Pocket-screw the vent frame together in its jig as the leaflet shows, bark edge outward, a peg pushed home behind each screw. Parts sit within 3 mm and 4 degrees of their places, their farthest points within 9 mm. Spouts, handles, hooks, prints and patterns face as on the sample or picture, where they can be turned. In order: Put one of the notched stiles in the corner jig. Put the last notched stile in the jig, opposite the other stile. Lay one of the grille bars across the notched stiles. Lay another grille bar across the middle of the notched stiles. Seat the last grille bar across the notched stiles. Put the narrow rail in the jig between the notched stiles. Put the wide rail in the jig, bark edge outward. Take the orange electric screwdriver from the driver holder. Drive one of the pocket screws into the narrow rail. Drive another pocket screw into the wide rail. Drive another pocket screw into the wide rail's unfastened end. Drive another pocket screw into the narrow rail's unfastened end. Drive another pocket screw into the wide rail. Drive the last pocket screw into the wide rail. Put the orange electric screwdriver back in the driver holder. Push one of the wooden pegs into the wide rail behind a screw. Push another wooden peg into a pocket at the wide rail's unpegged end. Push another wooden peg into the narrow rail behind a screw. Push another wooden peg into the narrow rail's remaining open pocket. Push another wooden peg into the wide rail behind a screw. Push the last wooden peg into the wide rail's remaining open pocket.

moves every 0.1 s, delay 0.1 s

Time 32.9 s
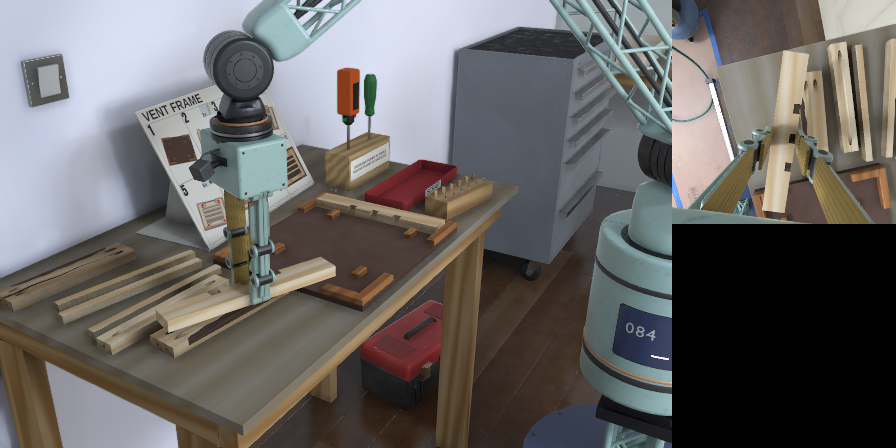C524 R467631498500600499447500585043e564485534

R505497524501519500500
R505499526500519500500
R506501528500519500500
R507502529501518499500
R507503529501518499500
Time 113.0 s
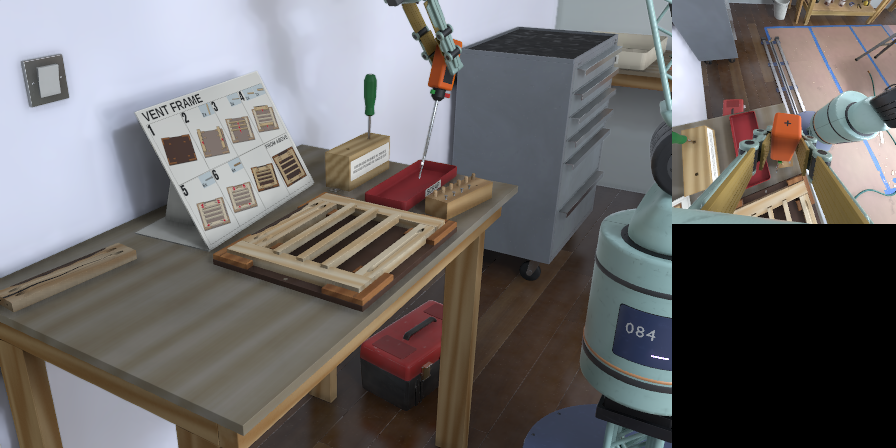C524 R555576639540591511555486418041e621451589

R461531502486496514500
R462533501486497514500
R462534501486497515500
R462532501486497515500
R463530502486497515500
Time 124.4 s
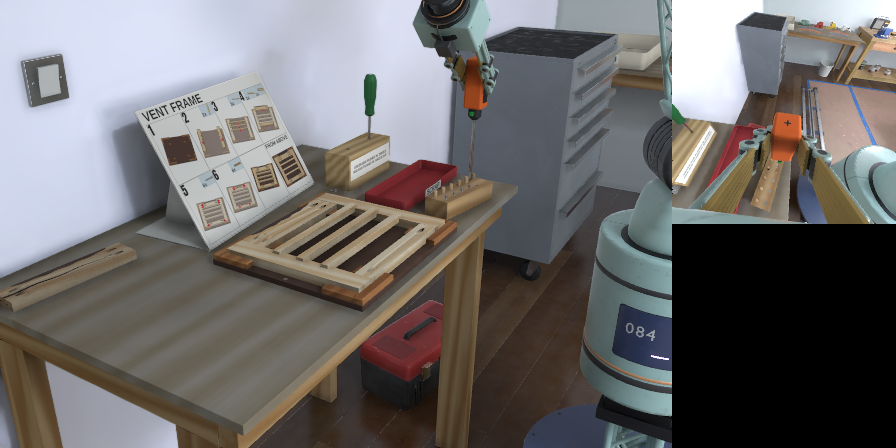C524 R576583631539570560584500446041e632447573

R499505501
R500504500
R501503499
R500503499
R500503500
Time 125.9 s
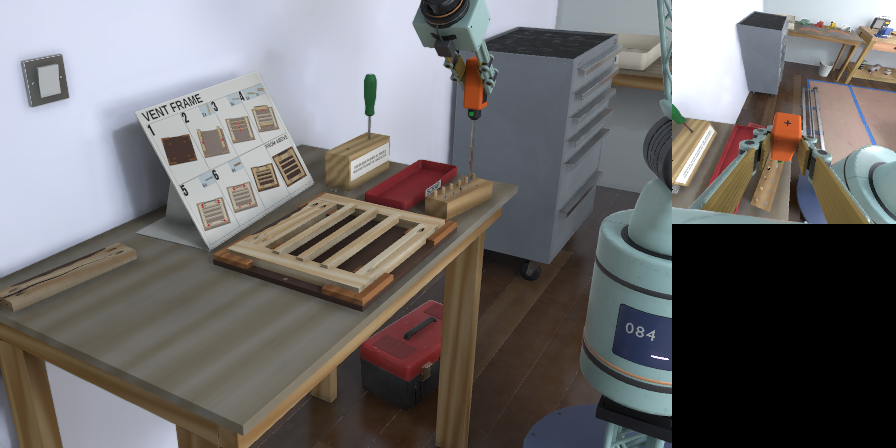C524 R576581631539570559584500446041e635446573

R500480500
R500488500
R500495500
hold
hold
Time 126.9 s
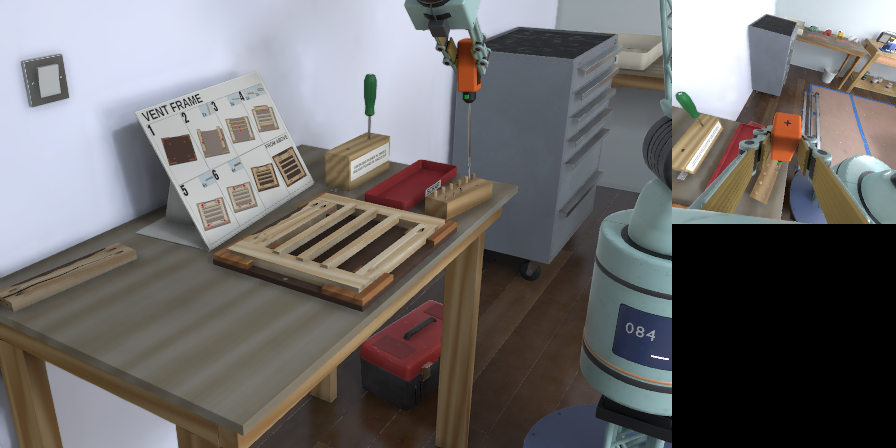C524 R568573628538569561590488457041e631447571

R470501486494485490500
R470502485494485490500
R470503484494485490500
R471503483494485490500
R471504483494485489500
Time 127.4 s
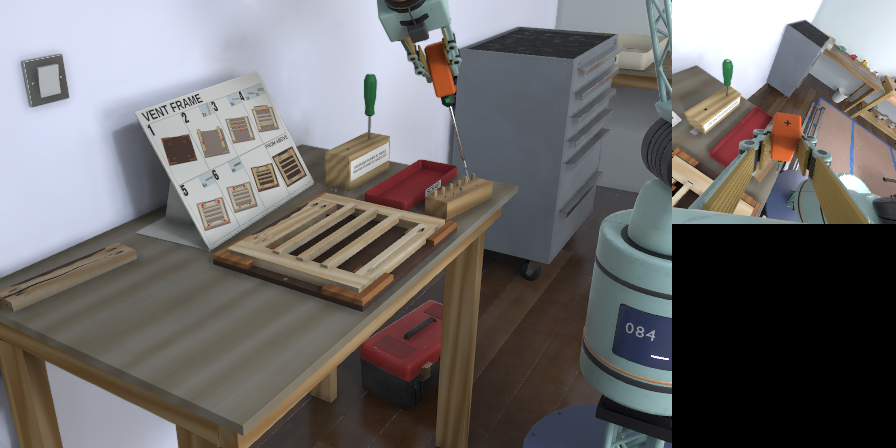C524 R551574620535569563593466486041e618450568

R471504483494485489500
R471505483494485490500
R472506481493486490500
R472507481493485490500
R472508481494485490500
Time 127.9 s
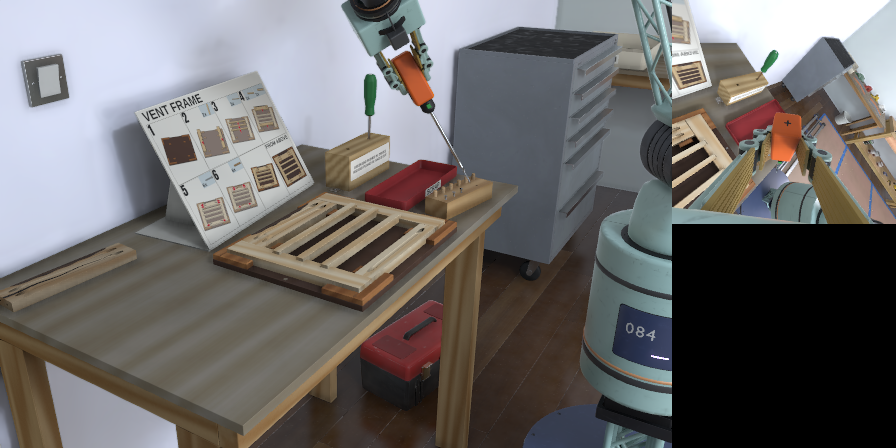C524 R535577610532570564583447516041e606455564

R472508481494485490500
R471509481493485490500
R472510481492485490500
R473512480492485491500
R472513481493485491500
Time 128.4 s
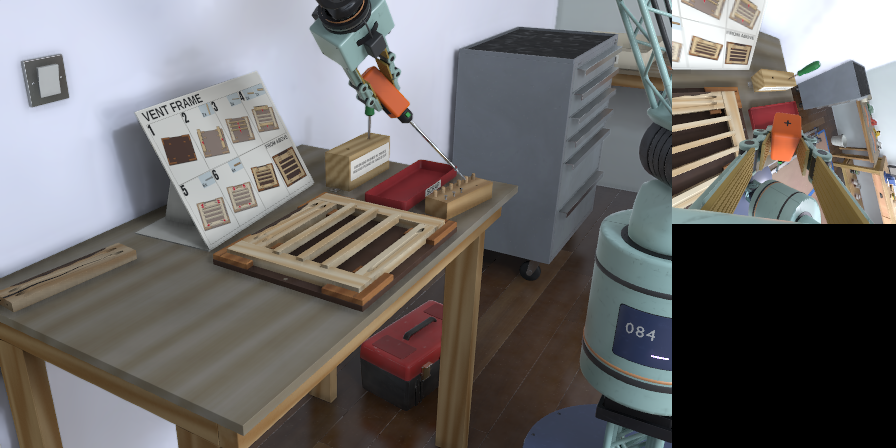C524 R520582600529572564563436544041e594460559

R471514481493485491500
R471515482492485491500
R472516483491485491500
R472517483491485492500
R472516483492485491500
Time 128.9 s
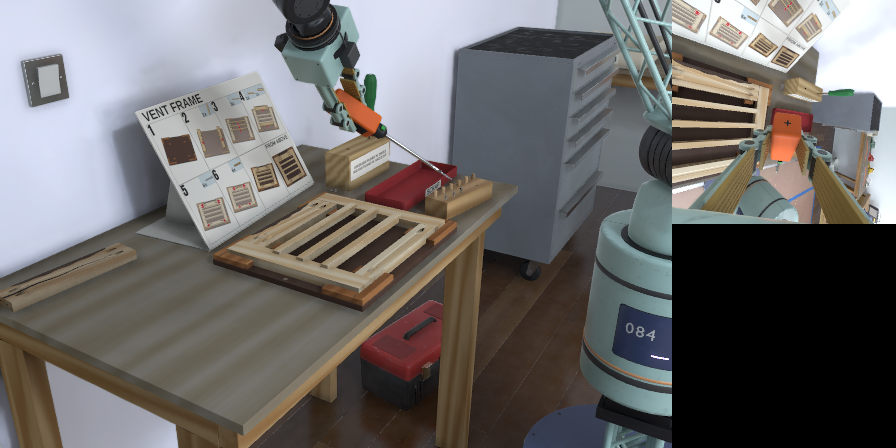C524 R504591590525576560535435567041e582468555

R471515483493485491500
R470514483493485491500
R470513483492485490500
R470512483492485490500
R470512483493486490500
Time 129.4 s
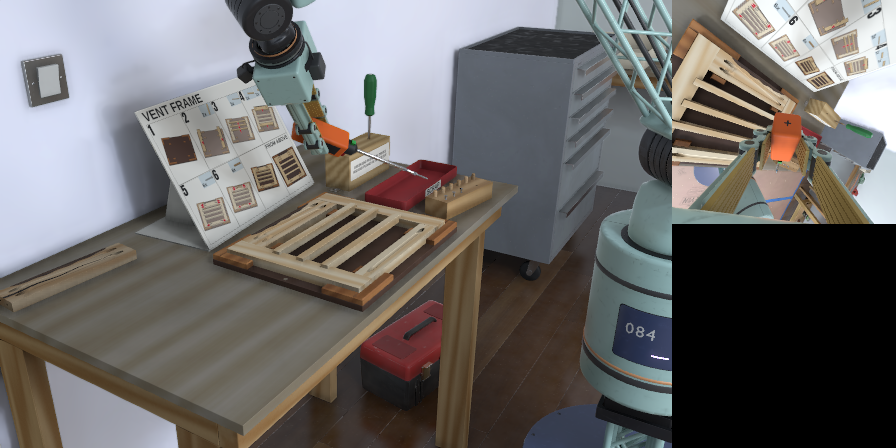C524 R488599580524579556502442581041e569477551

R471513483493486491500
R472514483493485491500
R473514483493485491500
R472514483493485491500
R473515483492485491500
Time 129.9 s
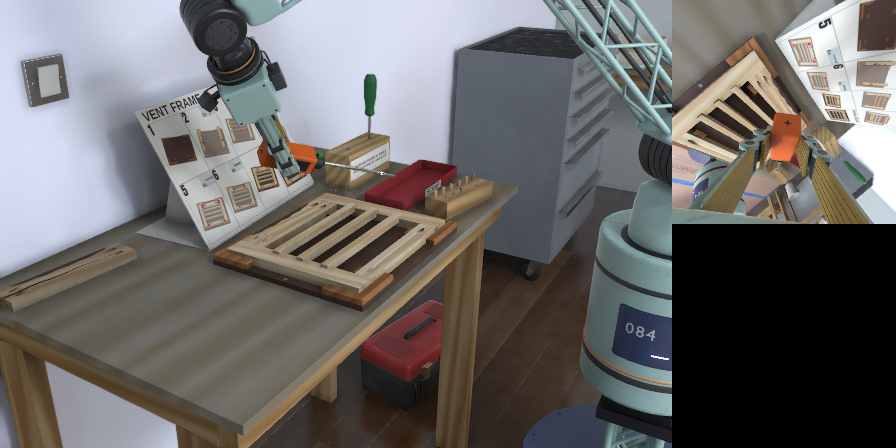C524 R473606571526582552469456584041e555490547

R475515483492485491500
R475515484492485492500
R476516483492485492500
R477517483492484492500
R478517484493484492500
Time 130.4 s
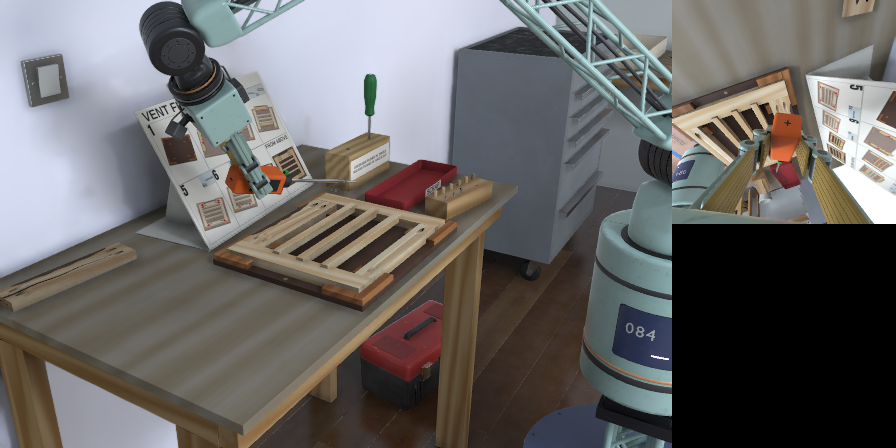C524 R458616560527585546437479575041e543503544

R479518484493485493500
R480519485492485493500
R483518488492486493500
R487517492494488495500
R496512501496493497500
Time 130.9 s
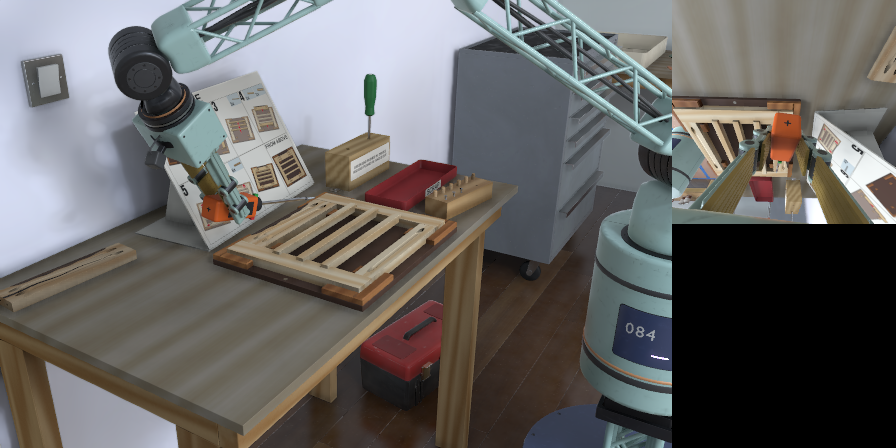C524 R448625554527587542419498558041e535516542

R504507509498497499500
R509504514
R509502513
R506500509
R502500504
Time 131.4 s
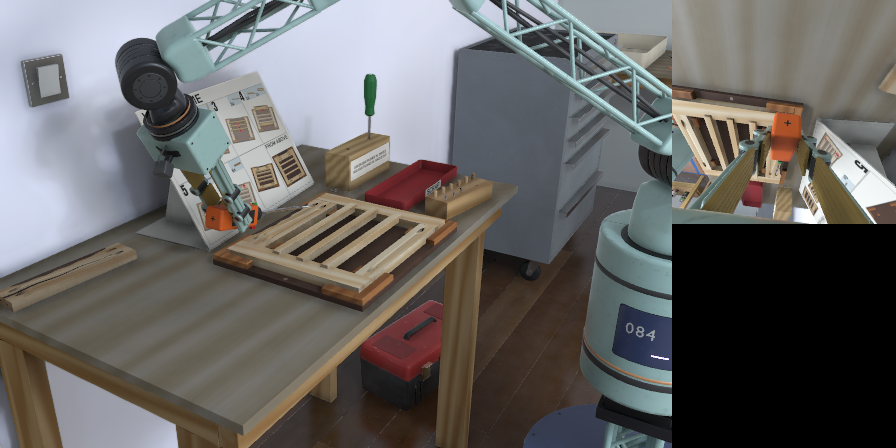C524 R451629559526588540416500554041e537512545

hold
hold
hold
hold
hold
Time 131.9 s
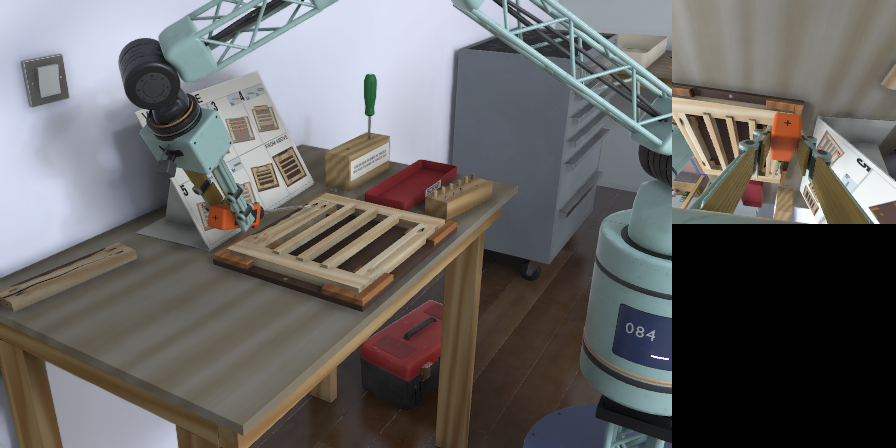C524 R451630559527587541416500554041e536512545

R504501506
R508504513
R510505516
R509504514
R507502511
R505502509
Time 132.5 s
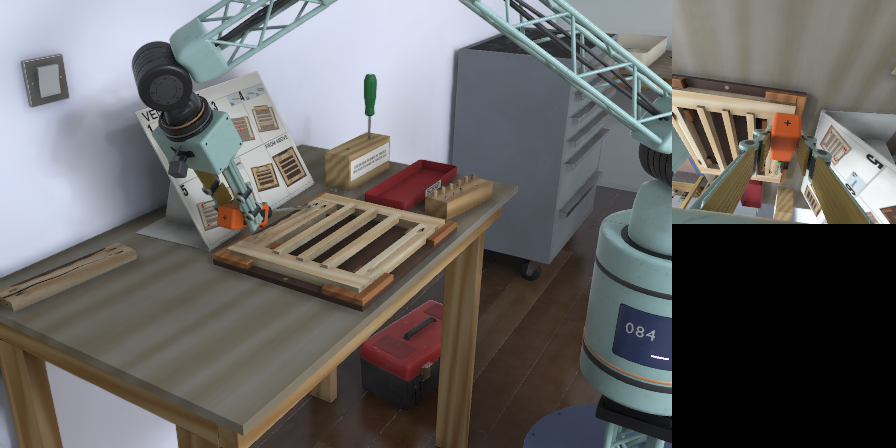C524 R455632566526588541416500554041e539508549

R505501507
R505501507
R505501507
R504501507501500499500
R504500506
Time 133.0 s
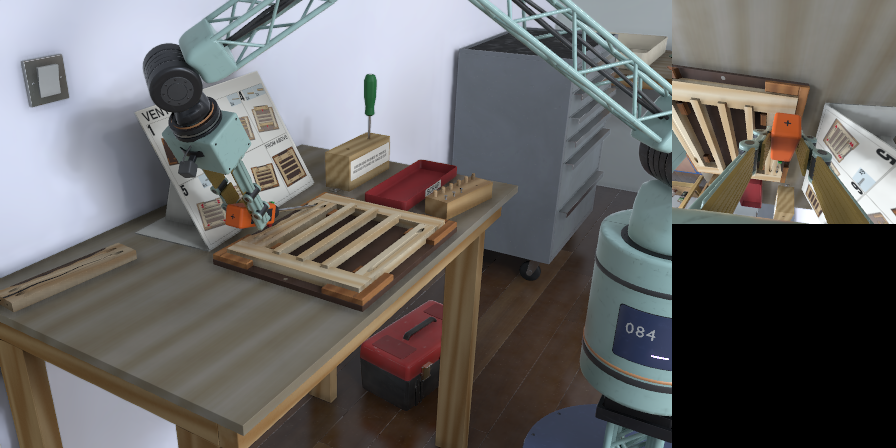C524 R458634569527587541416500554041e540506551

R504501506
R505501506
R504503506
R504502507
R504502507
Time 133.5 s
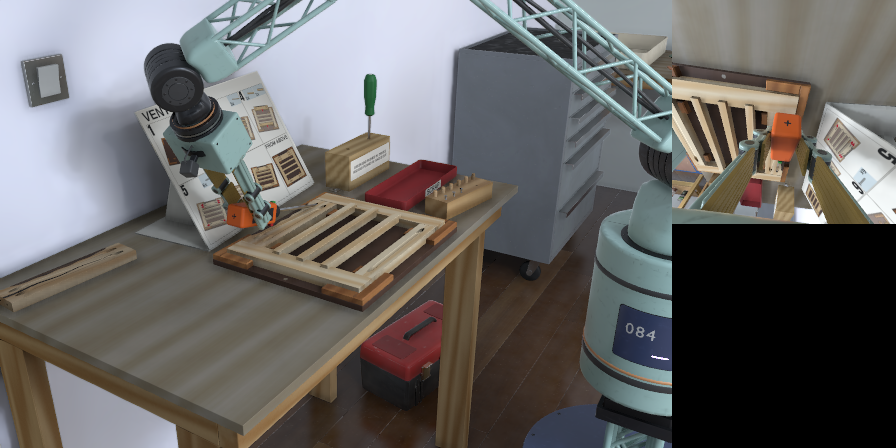C524 R458633569527587541416501554041e540506551

hold
R505503507
R505503508
hold
hold
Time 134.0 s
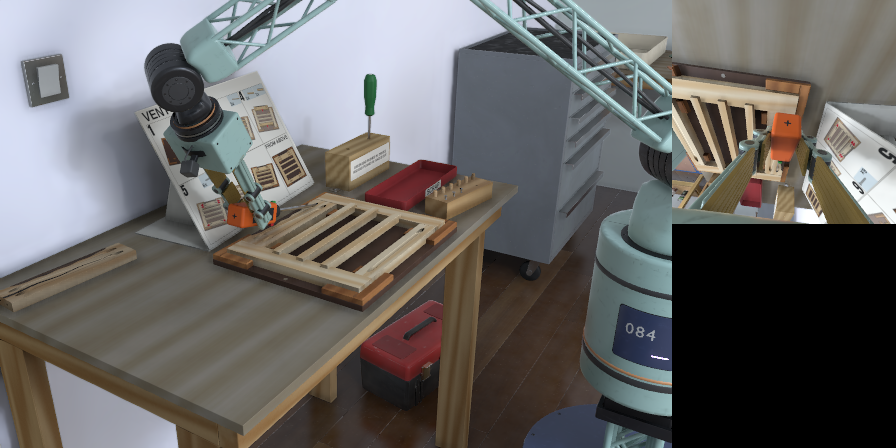C524 R458633570527587541416501554041e540506551

R505502508
hold
R505503508
hold
R505503508
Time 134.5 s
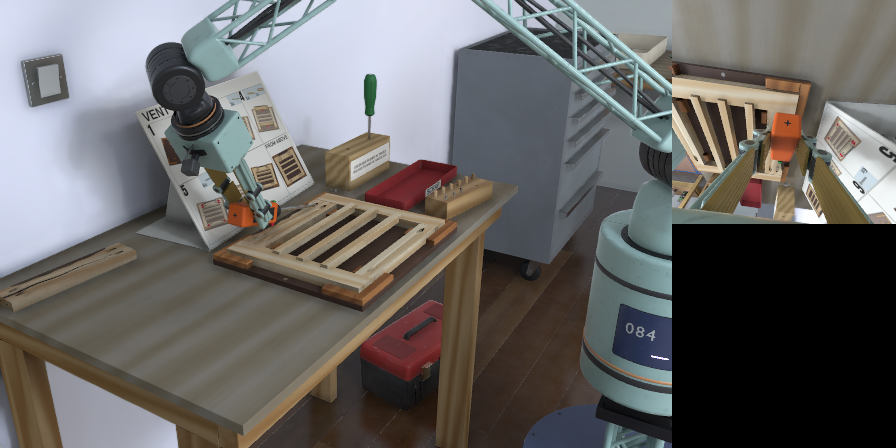C524 R458633570527587540416501554041e540506551

hold
R505502508
hold
R505503508
hold
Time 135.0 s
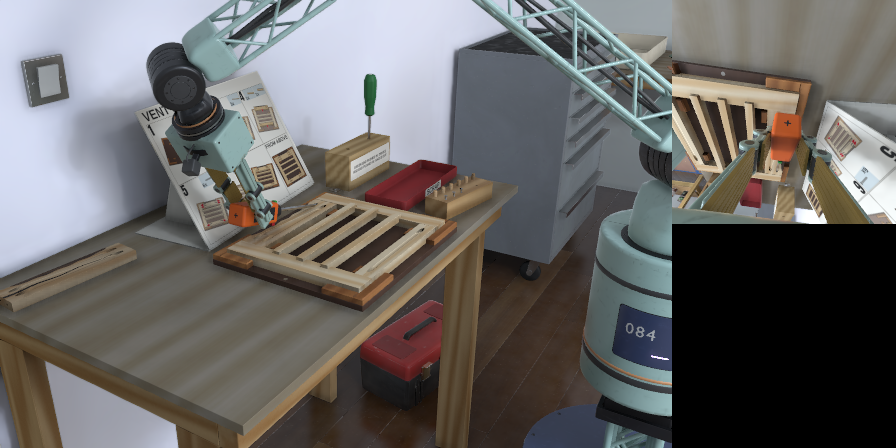C524 R459634571527588540416501554041e540506552

R505503508
hold
hold
R504503508
hold
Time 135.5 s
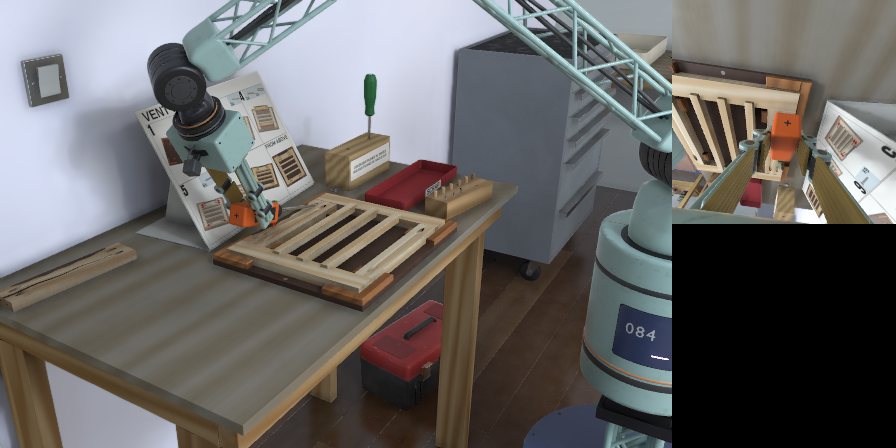C524 R459634571527587540416501554041e540506552

R505503508
hold
hold
R504503508
R505503509
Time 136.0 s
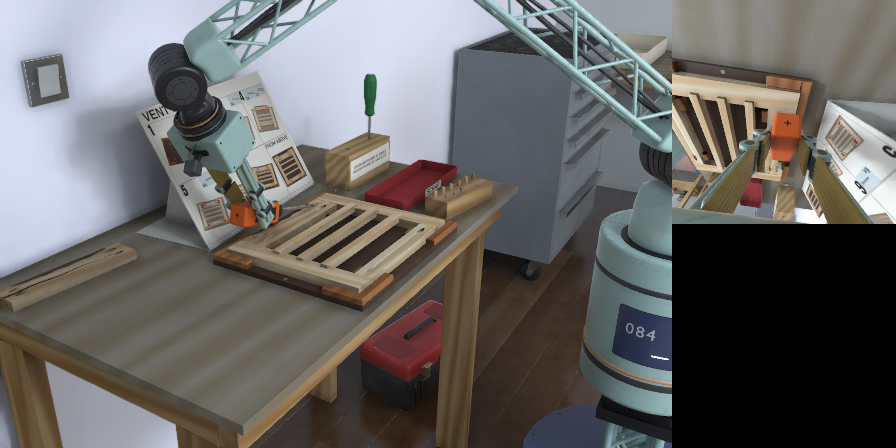C524 R459634571527587540416501554041e540505552

R505504510
hold
R505504509
hold
hold
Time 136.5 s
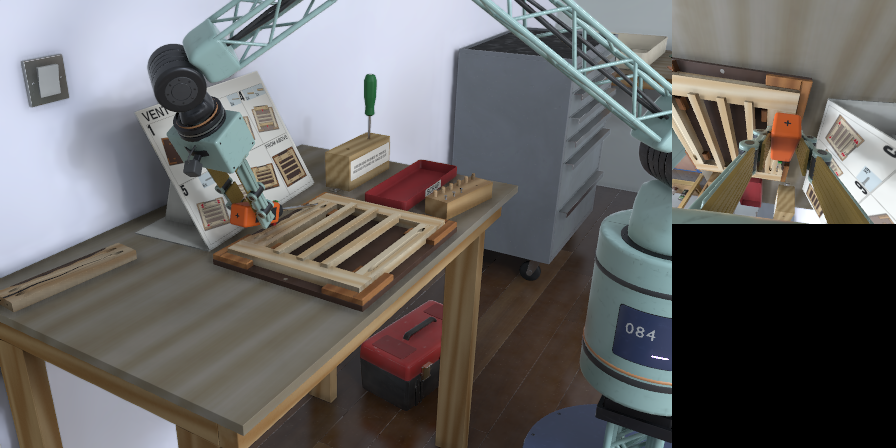C524 R459634572528587540416502554041e540506552

hold
R502501504
R499498499
R495495493501501501500
R491493486
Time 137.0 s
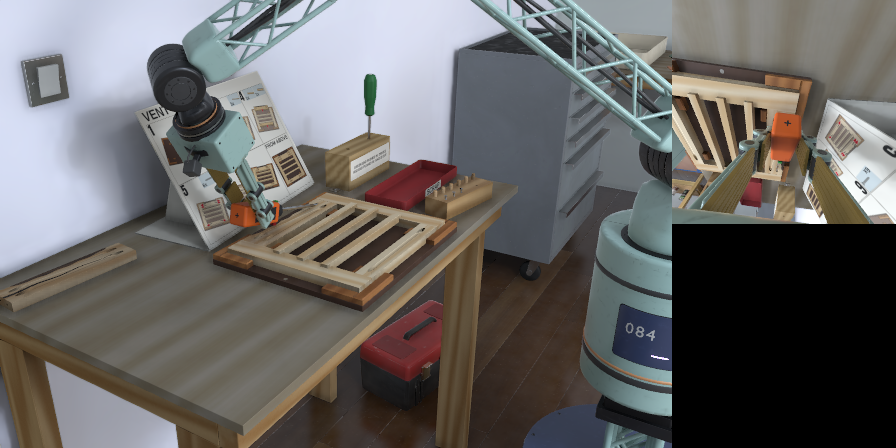C524 R459634572527587540416501555041e540506552

R487492479
R487490477500499500500
R501481492495498499500
R517471511488498499500
R529465523483499500500
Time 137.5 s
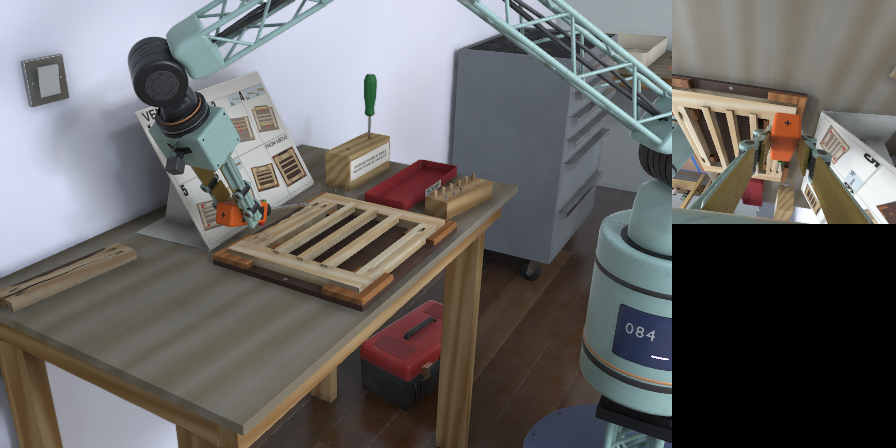C524 R456627564528588538415504553041e542504551

R534464526482499501500
R537466525484499501500
R539467523485499501500
R540468522486499502500
R541469521487499503500
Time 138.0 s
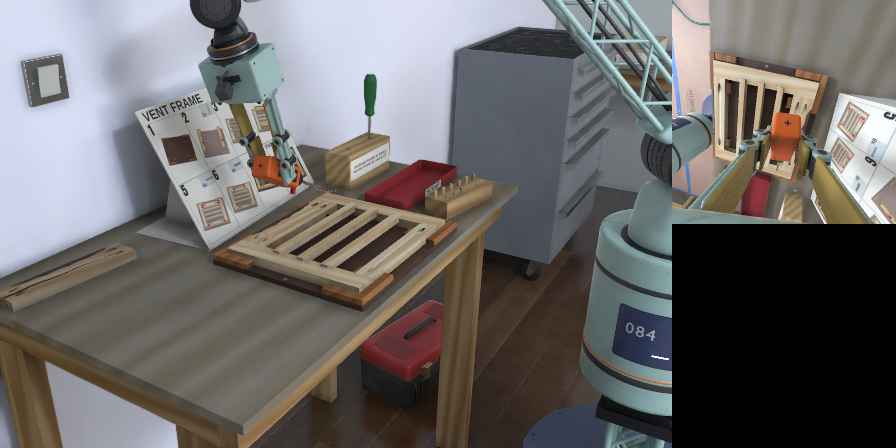C524 R475610576523597510413515547041e567478570

R543469519487499505500
R544470517488499505500
R545470516489499506500
R544472515489499507500
R545472516488499507500
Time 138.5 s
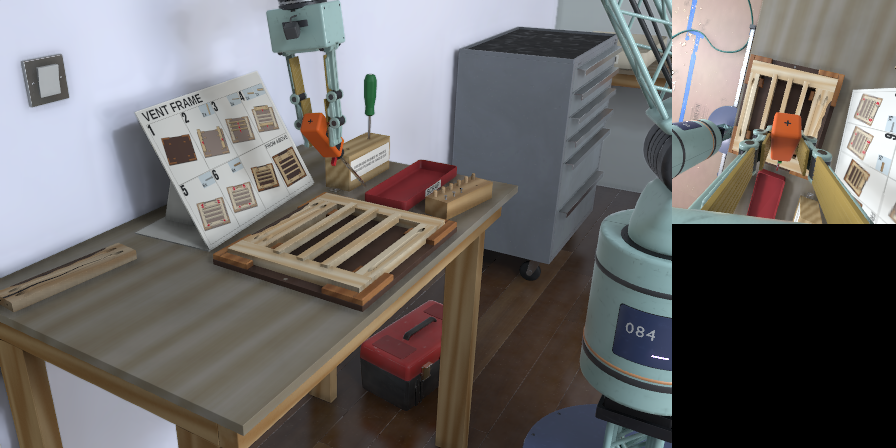C524 R498595585509599487410514542041e599458581

R544472518488499506500
R544472518487498505500
R544473518487498505500
R544477519488499506500
R544480520488499506500
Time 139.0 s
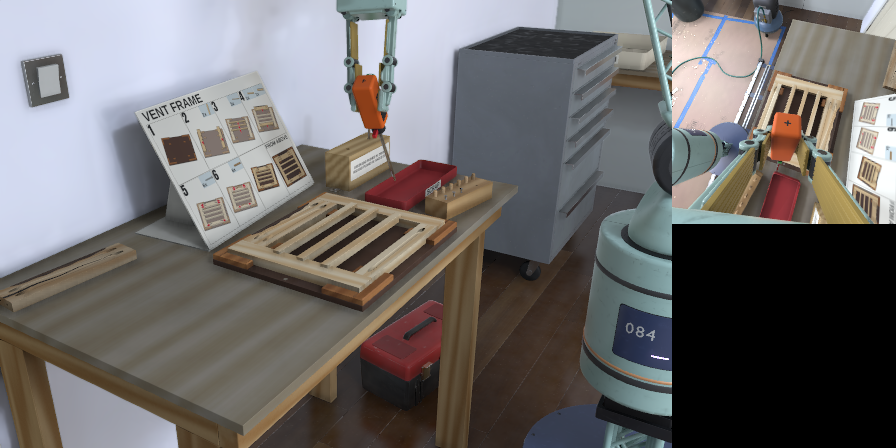C524 R524580595493592461407509537041e627449587

R542485521489498505500
R541490522490497504500
R540494523490497504500
R539495523490498504500
R539498523491498504500
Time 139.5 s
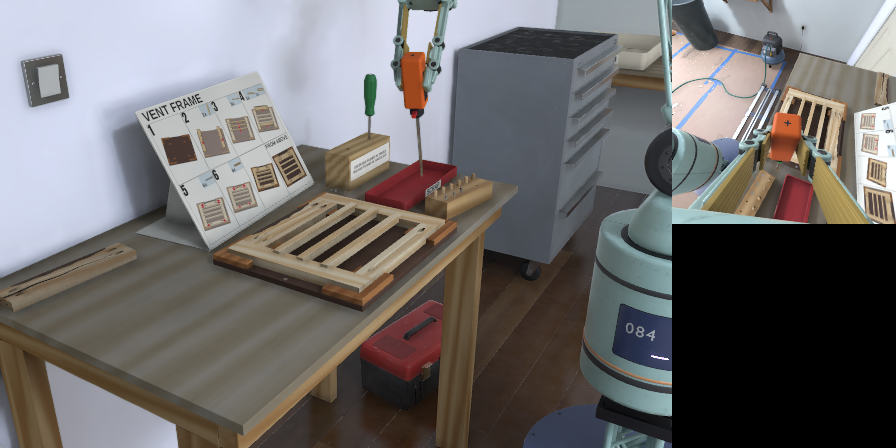C524 R546574607482580443406503533041e640447592

R539503522491497504500
R534507519491498504500
R521512512494498502500
R510515505498498500500
R502516501
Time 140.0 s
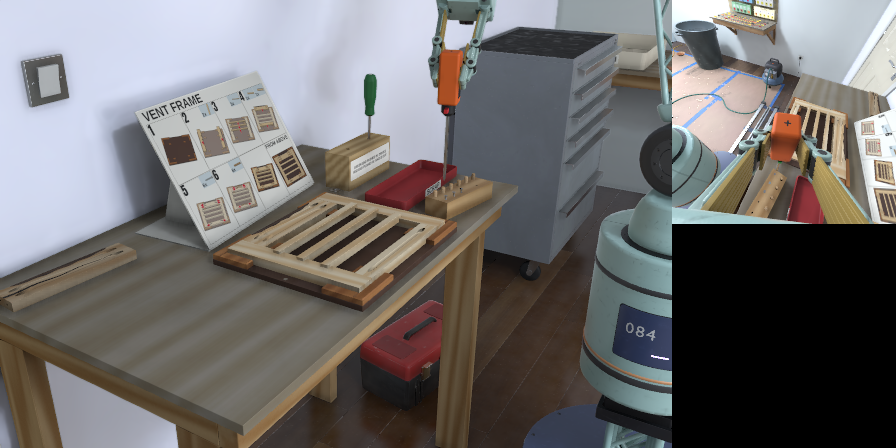C524 R560578615477570432405499532041e641448601

R501513501
R501508500
R501503500
hold
hold
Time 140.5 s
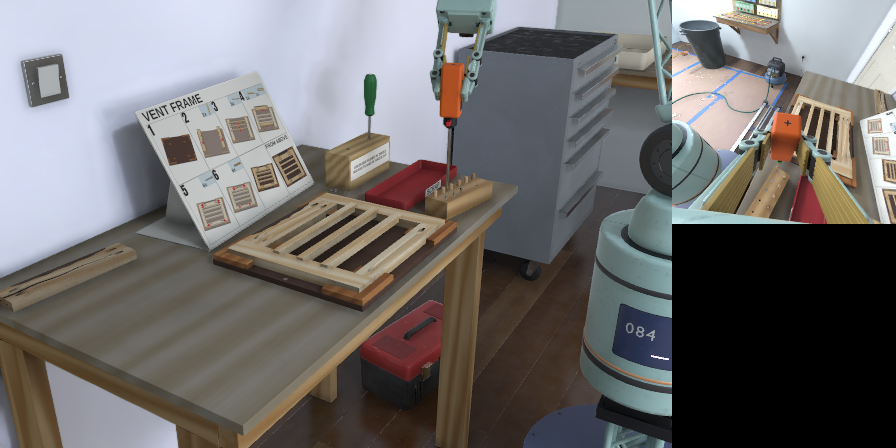C524 R560583615478570432405500531041e639449603

hold
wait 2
R500502502
R500505503
R500505502
R500504501
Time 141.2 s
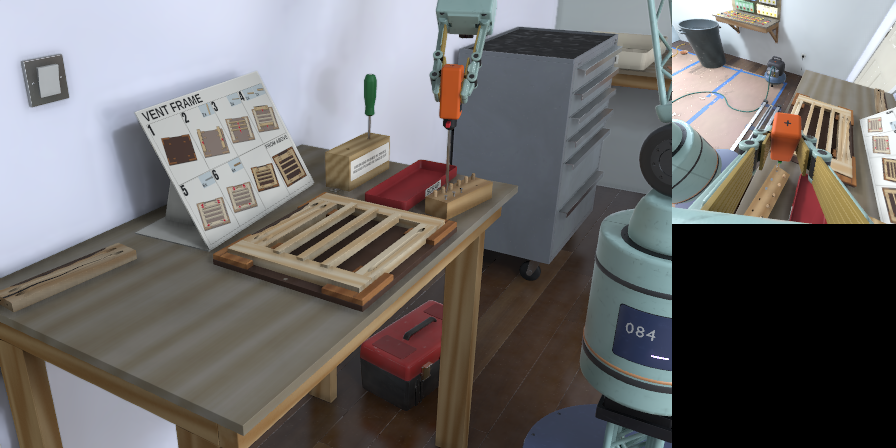C524 R560585616478570432405500531041e638449604

R500504500
R500503500
R500503500
R500503500
hold
